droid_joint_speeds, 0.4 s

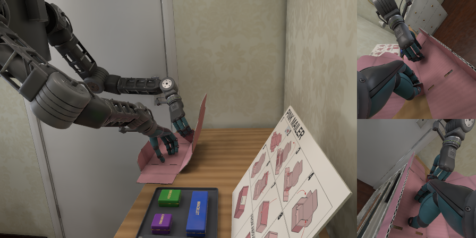R joints 47 22 -93 87 16 -39 24, 468 49 839, 27 -10 -96, 44 90 3, 50, tips 15 14 124, 21 79 126, 4 79 125, -13 81 121. L joints 17 28 -24 81 68 -62 -98, 547 191 871, 41 -4 -91, 11 99 0, 0, tips 16 -43 122, 21 -55 124, 4 -57 124, -13 -58 122. Torso joints 658. Base. Camera 535 -976 1283, -1 96 -28, 100 -1 -7

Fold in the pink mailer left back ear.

[0.00, 0.00, 0.00, 0.00, 0.00, 0.01, 0.00, 0.64, 0.000, 0.000, 0.000, 0.000, 0.001, -0.003, 0.000, 0.000, 0.000, 0.000, 0.000, 0.000, -0.23, -0.01, 0.02, 0.17, -0.21, 0.24, 0.28, 1.00, 0.000, 0.000, 0.000, 0.000, 0.000, 0.000, 0.000, 0.000, 0.000, 0.000, 0.000, 0.000, 0.000, 0.000, 0.000, 0.000]
